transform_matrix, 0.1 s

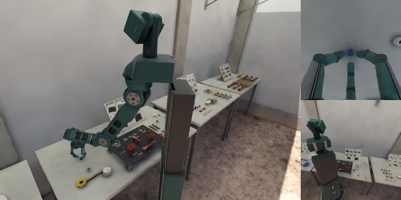R 501 -187 41, 0 0 -100, 6 100 0, 29, tips 0 -23 152, 20 11 152, -20 11 153. Base. Camera 24 683 899, -1 -91 -42, -100 -1 4
matrix: -0.998 0.060 0.000 0.501 0.060 0.998 0.005 -0.187 0.000 0.005 -1.000 0.041; gripper: 0.029; thumb: 0.000 -0.023 0.152; index: 0.020 0.011 0.152; middle: -0.020 0.011 0.153
base: 0.000 0.000 0.000

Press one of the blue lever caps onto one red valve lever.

matrix: -0.998 0.061 0.002 0.501 0.061 0.998 0.004 -0.187 -0.002 0.005 -1.000 0.027; gripper: 0.030; thumb: 0.000 -0.023 0.153; index: 0.020 0.012 0.153; middle: -0.020 0.012 0.153
